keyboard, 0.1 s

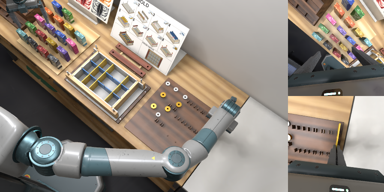R 349 1321 415, 0 100 0, 77 0 -64, 3. L -556 1156 923, 0 100 -1, 98 0 21, 128. Camera 1379, 0 91 41, 100 0 0

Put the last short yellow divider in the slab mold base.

R> a9 r16 w4 x3
